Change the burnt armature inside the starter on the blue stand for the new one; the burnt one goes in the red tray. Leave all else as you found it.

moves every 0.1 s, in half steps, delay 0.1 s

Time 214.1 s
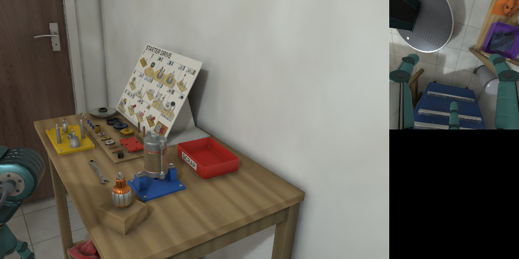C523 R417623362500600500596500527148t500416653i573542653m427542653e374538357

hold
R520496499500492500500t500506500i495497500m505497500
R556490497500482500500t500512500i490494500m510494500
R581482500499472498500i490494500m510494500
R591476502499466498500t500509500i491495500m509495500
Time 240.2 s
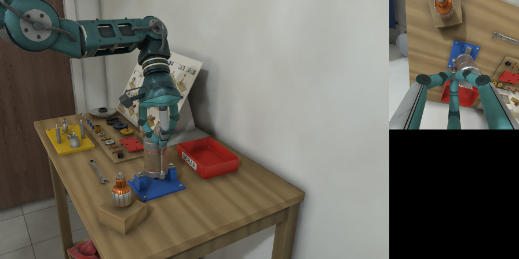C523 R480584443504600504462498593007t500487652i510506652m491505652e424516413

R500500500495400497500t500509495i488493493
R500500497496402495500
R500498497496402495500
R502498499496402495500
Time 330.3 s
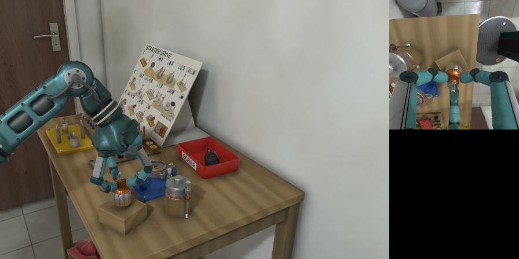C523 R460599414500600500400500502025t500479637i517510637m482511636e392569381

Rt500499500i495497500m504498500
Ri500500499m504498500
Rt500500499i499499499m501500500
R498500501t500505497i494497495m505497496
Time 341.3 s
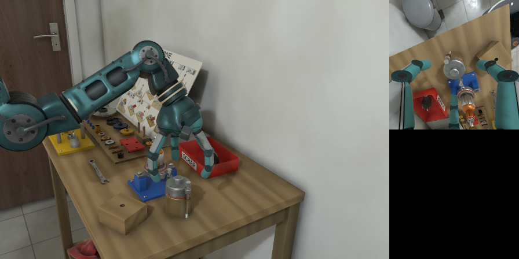C523 R491592424500600500406500533129t500427654i563536654m437536654e421556397

Ri510506498
hold
hold
hold
Rt500509500i496498500m504498500
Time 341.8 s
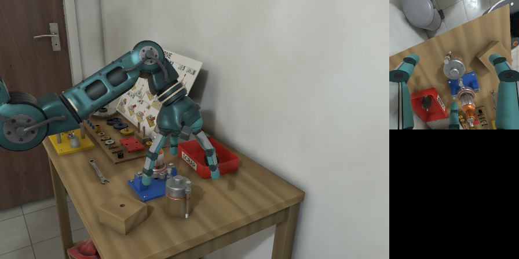C523 R491592424500600500406500533148t500416652i573542652m427542652e421556397

Rt500513500i491495500m509495500
Rt500512500i490494500m511494500
Rt500508500i490494500m510494500
Rt500505500i490494500m510494500
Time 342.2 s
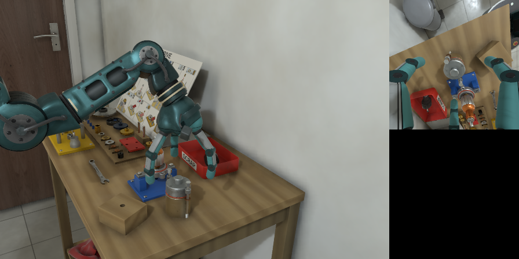C523 R491592424500600500406500533126t500430653i562536653m438536653e421556397

Rt500504500i490494500m510494500
Rt500504500i490494500m510494500
Rt500506500i490494500m510494500
Rt500508500i490494500m510494500
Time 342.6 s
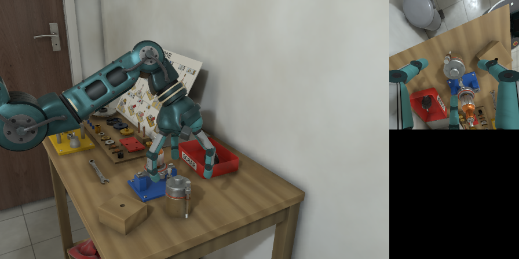C523 R491592424500600500406500533106t500435653i552530653m449530653e421556397

Rt500508500i490494500m510494500
Rt500508500i491495500m509495500
Rt500508500i496498500m504498500
Rt500509500i497498500m503498500
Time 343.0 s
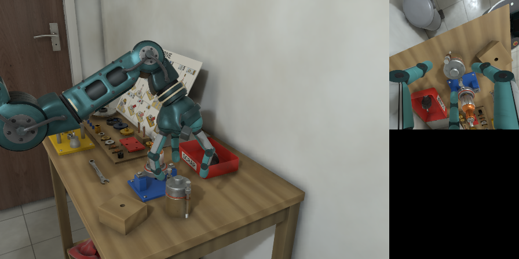C523 R491592424500600500406500533083t500444653i541523653m460523653e421556397

Rt500509500
Rt500503500i493496499m507496499
Rt500501500i499499500m501500500
Rt500502500i498499500m502499500
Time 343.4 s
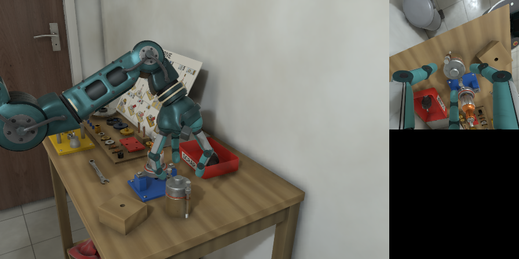C523 R491592424500600500406500533071t500452653i536521652m464521652e421556397

Rt500503499i502501500m497501500
R500512500t500503500i502501500
R497538503500504500500
R495562504498506501500
R497570503
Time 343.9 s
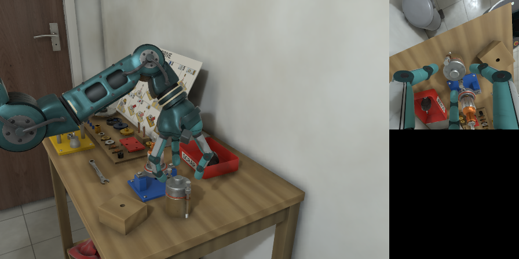C523 R491596424500600500406500534072t500455653i538522652m462522652e420557397

R500566500
R500558500
R500544500
hold
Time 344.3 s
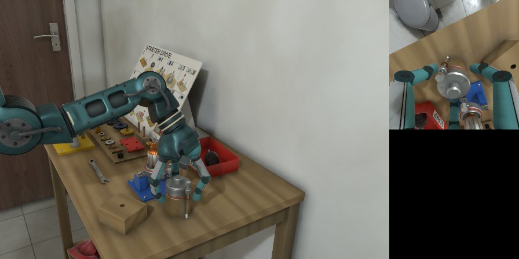C523 R491610424499600499406500535072t500456653i538522652m462522652e418558396

R500506500
R500500500
Rt500505500i496498500m504498500
Rt500510500i491495500m509495500
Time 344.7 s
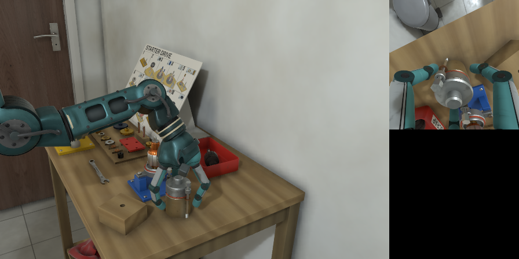C523 R491613424500600499406500535072t500456653i538522652m462522652e418558396

Rt500512500i490494500m510494500
Rt500512500i490494500m510494500
Rt500504499i495497499m504498499
Rt500512495i485492494m514492494
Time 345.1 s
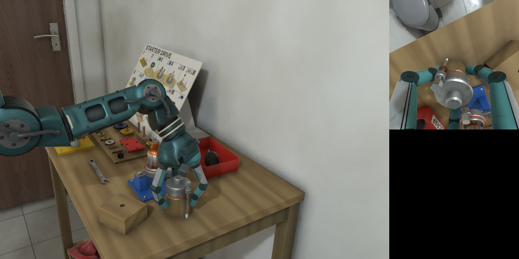C523 R491612424500600499406500535054t500465653i531518653m469518653e418558396

R498500501t500520491i476486488m524486488
Rt500522491i474485487m526485488
hold
R500496500
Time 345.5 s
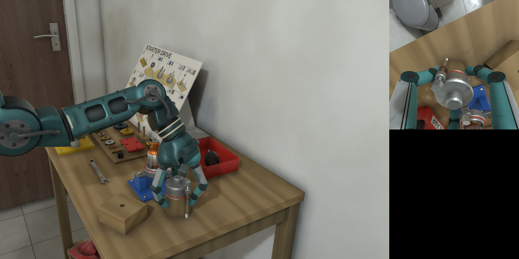C523 R490613424499600499406500535051t500467652i530517652m470517652e418558396

R500492500
R501490502
R501488502
R500486500
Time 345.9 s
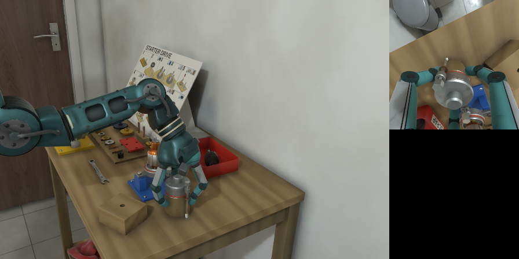C523 R491612424499600499406500535051t500467652i529517652m470517652e418558396

R499486498
R499486498
hold
R500492500
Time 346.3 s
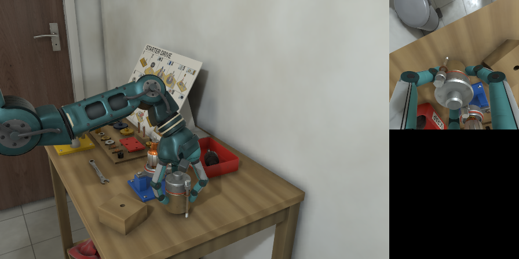C523 R490610424499600499406500535051t500467652i529517652m470517652e418558396

R500494500
hold
hold
hold
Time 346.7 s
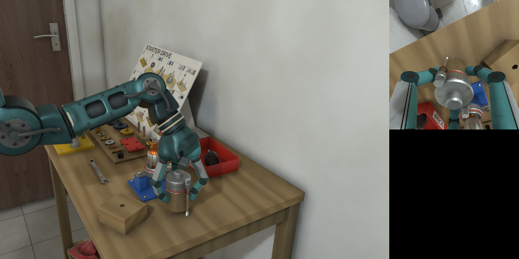C523 R491609424500600499406500535051t500467652i529517652m470517652e418558396

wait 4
R497462500
R497426500
R501402502
R500398500
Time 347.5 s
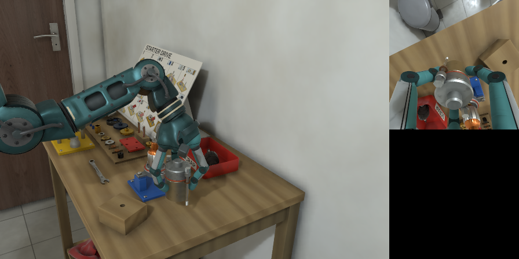C523 R490600424500600499406500535051t500467652i529517652m470517652e419558397

R497394505500498500500
R490398513
R479412537
R465430558498498501500
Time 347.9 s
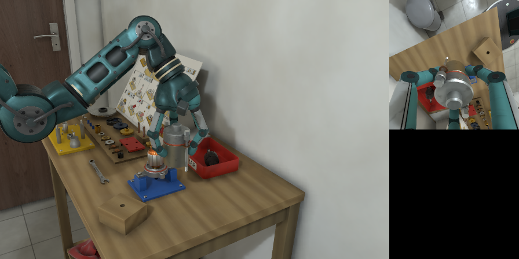C523 R489579426500600500406500535051t500467652i529517652m470517652e423554400

R454458576
R449482585
R451506581
R459522569500498500500
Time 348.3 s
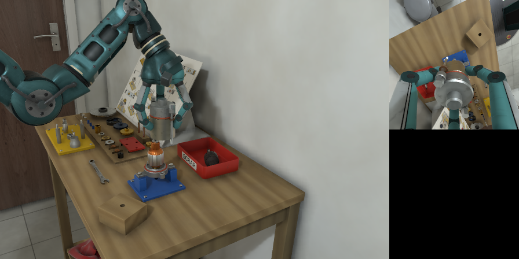C523 R480572442500600499406500534051t500467652i529517652m470517652e423550410

R474542540
R487554516
R498554501501500502500
R502542499
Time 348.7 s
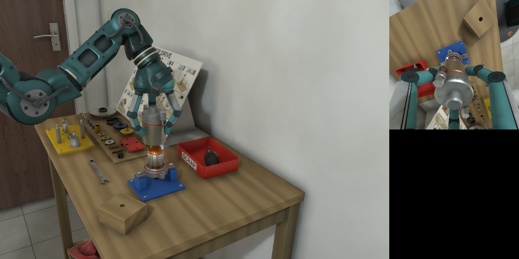C523 R475581450500600498406500533051t500467652i529517652m470517652e418551413

R502522499
hold
hold
R497496500
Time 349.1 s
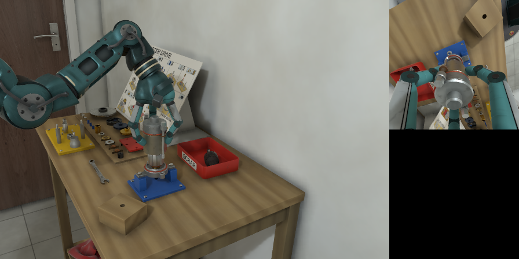C523 R475586450499600499406500533051t500467652i529517652m470517652e417552412

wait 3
R500496500
hold
R502496499
R502496499
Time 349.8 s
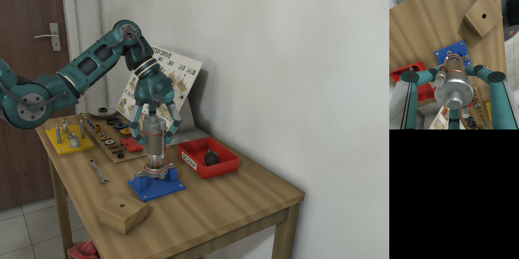C523 R475586450499600499406500533051t500467652i529517652m470517652e416552412

hold
hold
R499504498
R499514498
R499524498
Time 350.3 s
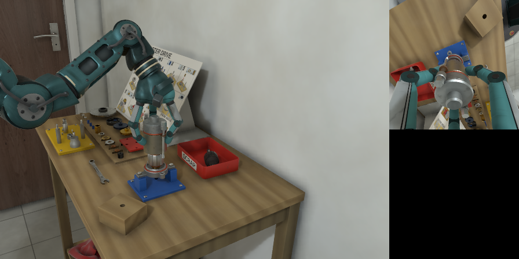C523 R475587450499600499406500533051t500467652i529517652m470517652e416553411

R500526500
R500528500
R500528500
R499522498
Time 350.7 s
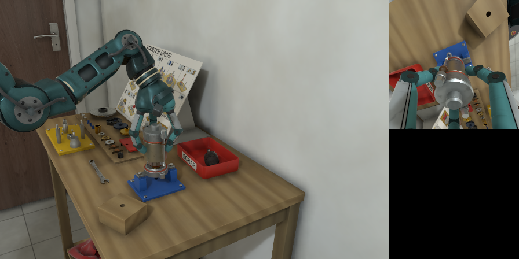C523 R475593450499600499406500533051t500467652i529517652m470517652e415554410

R499512498502500499500
R500508500
R500508500
hold
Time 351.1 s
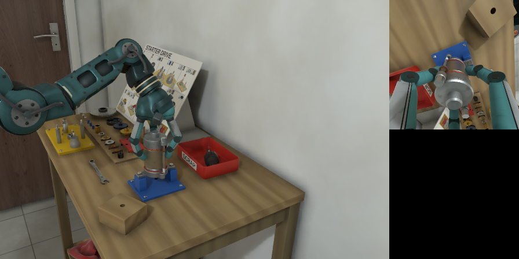C523 R475596450500600499406500533051t500467652i529517652m470517652e415555409

R499500498500502500500
R500496500500514500500
R500496500500526500500
R500496500500534500500
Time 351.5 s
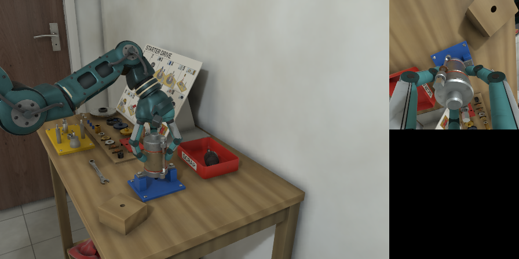C523 R475597450499600499407500537051t500467652i529517652m470517652e415554410

R499498498500534500500
R499498498500534500500
R500496500500532500500
R500496500500520500500
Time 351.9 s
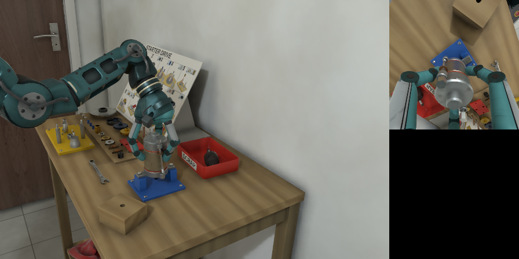C523 R475597450499600500419500558051t500467652i529517652m470517652e417552412

R500496500500506500500
R499498498498488501500
R499498498500474500500
R499498498500466500500
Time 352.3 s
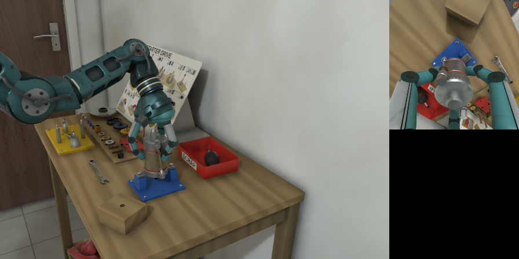C523 R475597450499600499420500561051t500467652i529517652m470517652e417551413

R500498500500464500500
R500500500500476500500
hold
hold
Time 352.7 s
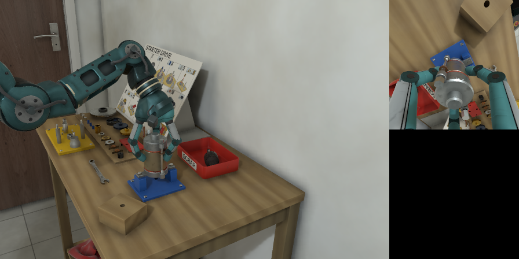C523 R475598450499600499410500543051t500467652i529517652m470517652e415553411

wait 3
R499498498t500520493i474486487m526486488
hold
R499498498
hold
hold
R499500498t500510497i486492495m514493495
Rt500500499i499500500m501500500
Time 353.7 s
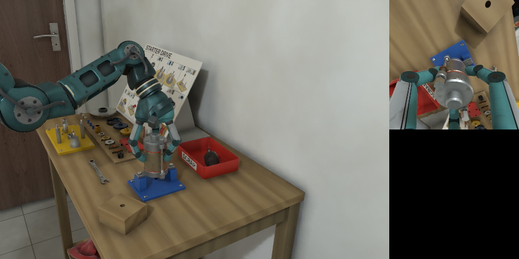C523 R475598450499600499410500544051t500466652i530517652m470517652e415554410

Rt500499500i501500500m499500500
Rt500499500i501501500m499501500
Rt500499500i501501500m499501500
Rt500498500i502501500m498501500
Rt500491500i507504500m493504500
Rt500492500m493504500
Rm495503500
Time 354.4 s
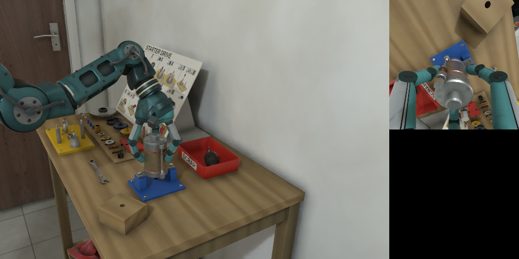C523 R475598449499600499410500544064t500459652i535520652m465520652e415554410

Rm498501500
R500482500
R498450501
R501424502500498500500
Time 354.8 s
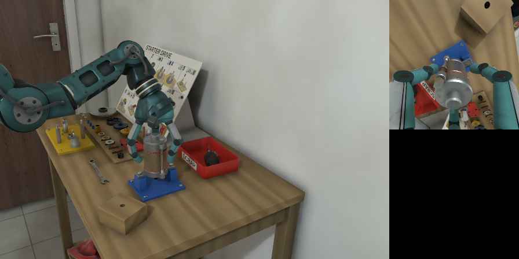C523 R475597449499600499410499544072t500456652i538522652m462522652e415554411

R502414499500494500500
R503426495500488500500t500505500i495497500m504497500
R507458489500476500500t500511500i491495500m509495500
R510484487500468500500t500511500i490494500m510494500
